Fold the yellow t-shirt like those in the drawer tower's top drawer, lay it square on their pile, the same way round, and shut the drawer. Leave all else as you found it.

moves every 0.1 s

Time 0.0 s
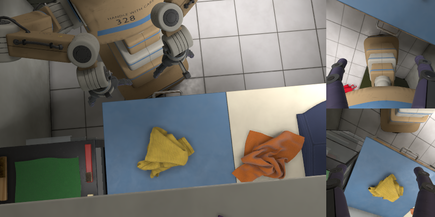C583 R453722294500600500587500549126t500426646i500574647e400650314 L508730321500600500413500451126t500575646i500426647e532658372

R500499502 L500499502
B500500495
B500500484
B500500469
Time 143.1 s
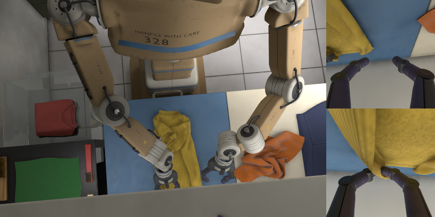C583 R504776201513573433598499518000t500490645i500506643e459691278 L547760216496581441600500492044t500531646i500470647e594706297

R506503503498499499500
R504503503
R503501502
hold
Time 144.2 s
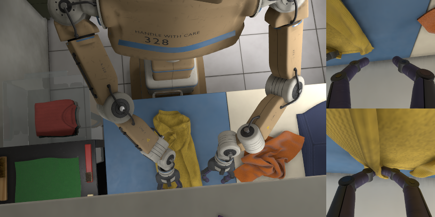C583 R506778201514572432598499519000t500490645i500506643e462694280 L547760216496581441600500492044t500531646i500470647e594706297

hold
hold
R501498503499498500500
R504499505498496500500
R505500505
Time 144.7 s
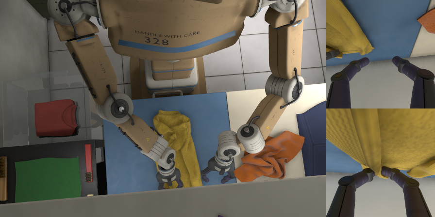C583 R507778202516571432597500522000t500490645i500506643e461694280 L547760216496581441600500492044t500531646i500470647e594706297

R504500505
R502499504t500508496i500491496
Rt500499500i500502501
Rt500493501i500510503
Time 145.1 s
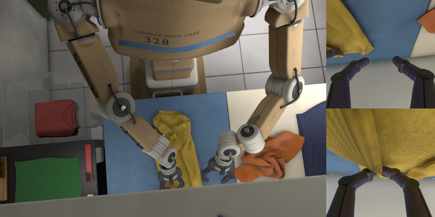C583 R508779202516571432597500523001t500489645i500507644e462695281 L547760216496581441600500492044t500531646i500470647e594706297

Rt500492501i500511503
hold
Ri500504501
hold
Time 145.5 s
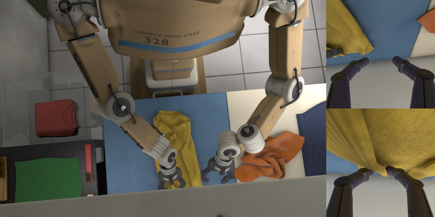C583 R508779202516571432597500523018t500482646i500517647e462695281 L547760216496581441600500492044t500531646i500470647e594706297

Rt500497500i500503500
R499497502
Rt500495500i500506500
R500496503
R500495503t500495500i500506500
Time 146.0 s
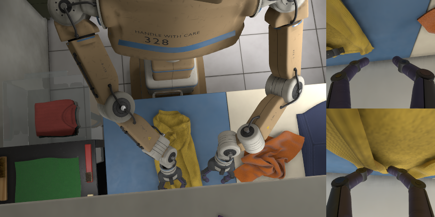C583 R509778203516571432597499523028t500477646i500522647e462694281 L547760216496581441600500492044t500531646i500470647e594706297

R500494503
R500493504t500494500i500506500
R500491504
R500488504t500496500i500504500
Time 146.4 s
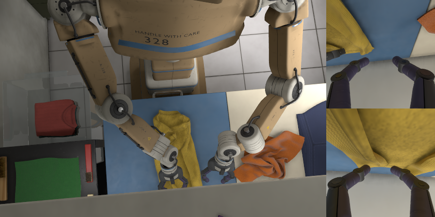C583 R509776203516571432597500523040t500471646i500528647e461692279 L547760216496581441600500492044t500531646i500470647e594706297

R500483505
R499480506
R494480506
R490480507
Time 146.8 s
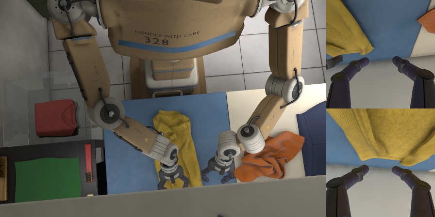C583 R509769205516571431597500522044t500469646i500530647e455686275 L547760216496581441600500492044t500531646i500470647e594706297

R484481510501499500500
R479483513503499500500
R476486516506500501500
R475490516509500502500
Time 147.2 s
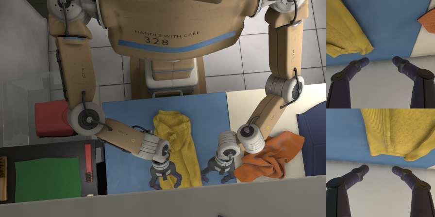C583 R501762210516574434597499523044t500469646i500530647e443680271 L547760216496581441600500492044t500531646i500470647e594706297

R473493517510500503500
R472495518511500503500
R474497518510500502500e482490499
R475498517509500502500e484489499
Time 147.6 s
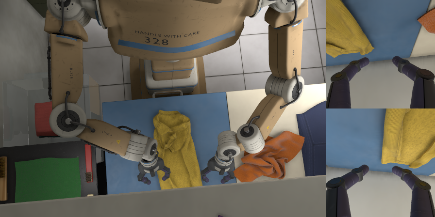C583 R489760218514583446597499523044t500469646i500530647e433675270 L547760216496581441600500492044t500531646i500470647e594706297

R480498514507500502500e488494500
R487498510505500502500e492497500
R493499506
hold
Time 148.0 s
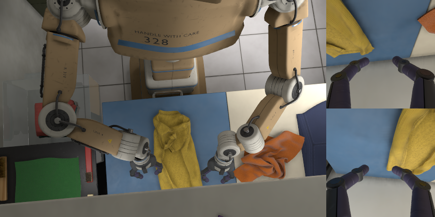C583 R483760222512587452597499524044t500469646i500530647e428673270 L547761216496581441600500492044t500531646i500470647e594706297

hold
hold
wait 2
R501499500
hold
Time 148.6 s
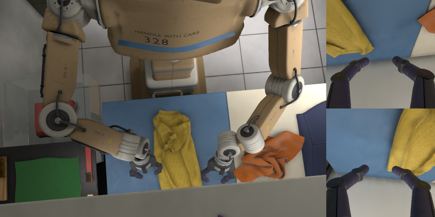C583 R483761222512587452597499523044t500469646i500530647e428673270 L547760216496581441600500492044t500531646i500470647e594706297

hold
hold
L495498509501503500500t500494500i500506500
L489498519502505499500
L484498526503507499500t500498500i500502500
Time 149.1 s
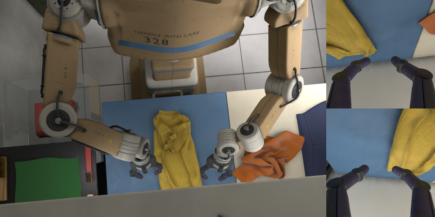C583 R483761222512587452597499523044t500469646i500530647e429673270 L545760220494582443599499488035t500526646i500474647e594707298

L480498530504509498500t500492498i500512497
L478499532505510498500t500499500i500501500
R500499501 L478499530505511498500
L478500528506511498500
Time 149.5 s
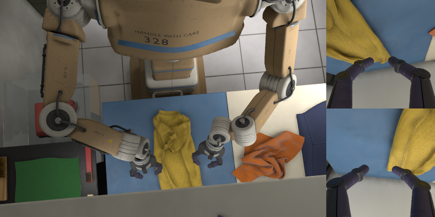C583 R483761222512587452597499523044t500469646i500530647e429673270 L536760233488585449596498474028t500523646i500478646e590711300

L479500526506510498500
L479500524505510498500
L479499522505510498500
L479499520505511498500e484491491
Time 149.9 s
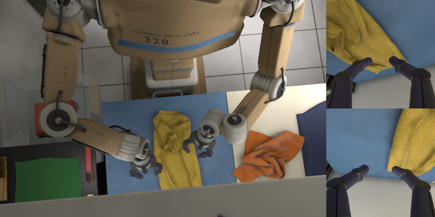C583 R483761222512587452597499523044t500469646i500530647e429673270 L527761243483589457591498459031t500524646i500476647e583712299

L479499519505511497500e491481483
L481500517505510497500e493479482
L482501514506510498500e490482486
L481500512506510498500e488484488
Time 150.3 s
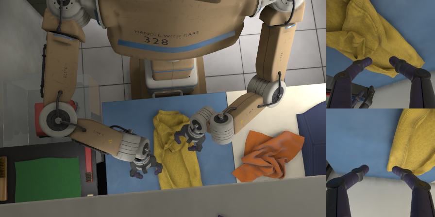C583 R483761222512587452597499523044t500469646i500530647e429673270 L518762250481592467584497445031t500524646i500476647e579705294

L481500511505511498500e487483488
L481501508505510498500e486483489
L482503506504509499500e485484491
L481510505e486488494
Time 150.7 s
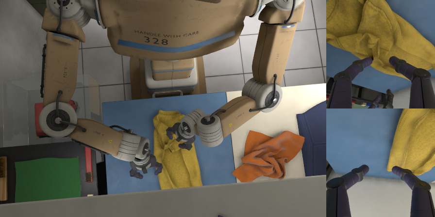C583 R483761222512587452597499523044t500469646i500530647e429673270 L510763254480595476575499433031t500524646i500476647e573699289

L482517503501502500500e486496499
L489520502e489503502
L495519502
L498515501
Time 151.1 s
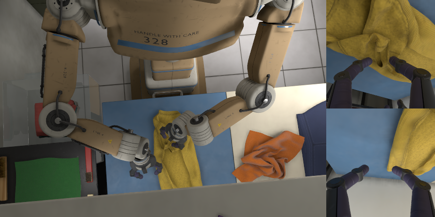C583 R483761222512587452597499523044t500469646i500530647e429673270 L504772254480595478573500432031t500524646i500476647e568699290

L500510500
L502505501
hold
hold
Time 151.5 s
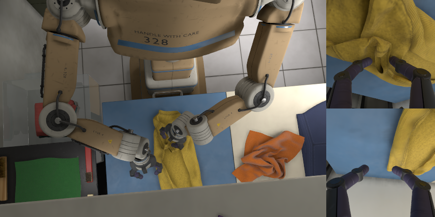C583 R483761222512587452597499523044t500469646i500530647e429673270 L504775254479595477573500432031t500524646i500476647e568700290

hold
L500500501t500496499i500506499
L500502500t500490497i500515495
L500502501t500494499i500508498
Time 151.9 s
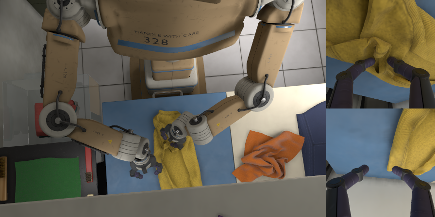C583 R483761222512587452597499523044t500469646i500530647e429673270 L504776254479595477573500432017t500518645i500485644e568700291

Lt500484494i500522490
L501499501t500476489i500532483
Lt500476488i500532481
Lt500485493i500520489
Lt500484492i500522488
Lt500479489i500526483
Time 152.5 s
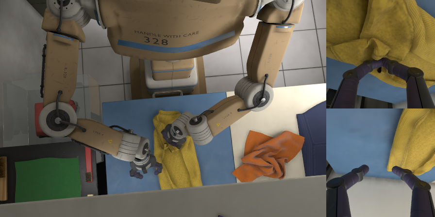C583 R483761222512587452597499523044t500469646i500530647e429673270 L504776254479595477573500432000t500508643i500498641e568700291

Lt500478487i500528481
Lt500476486i500529480
hold
Li500530479
Lt500476485
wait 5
L502499502
hold
hold
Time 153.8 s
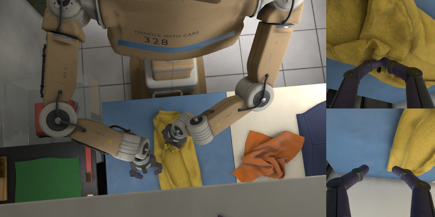C583 R483761222512587452597499523044t500469646i500530647e429673270 L504777254479595477573500432000t500507643i500498641e568701291

hold
L502496501501498500500
L504493501501495499500
L507492501502493498500
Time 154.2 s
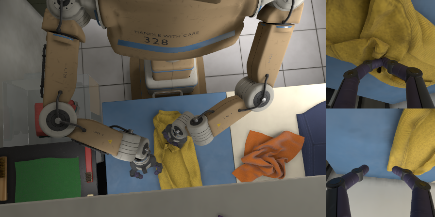C583 R483761222512587452597499523044t500469646i500530647e429673270 L505775254481596477577500436000t500507643i500498641e568700291

L509492501503491498500
L509493501503491498500
L509495501503491498500
L508497501502493498500t500502503i500495506
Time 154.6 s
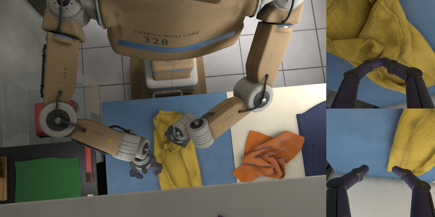C583 R483761222512587452597499523044t500469646i500530647e429673270 L509773254487597480584500447000t500508643i500498641e567699290

hold
L502499502t500500502i500497504
L501499502500499500500t500496500i500501501
Lt500496500
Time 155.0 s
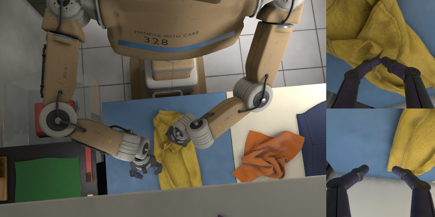C583 R483761222512587452597499523044t500469646i500530647e429673270 L510773254488597480586500448000t500508646i500494647e566699290

L500498501500500500500t500494497i500509496
Lt500482490i500527484
L501499502t500472482i500540470
L501499502t500471480i500542466
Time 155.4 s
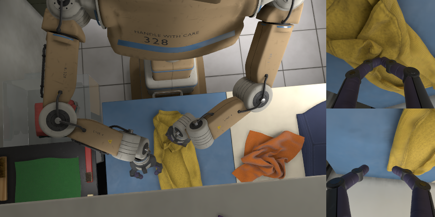C583 R483761222512587452597499523044t500469646i500530647e429673270 L509773254488597480586500448000t500506645i500496646e566699290

L501497501t500472482i500540469
L500494502t500483489i500526482
L499493504500502500500t500501498i500503496
L499494506500508500500t500515501i500484501
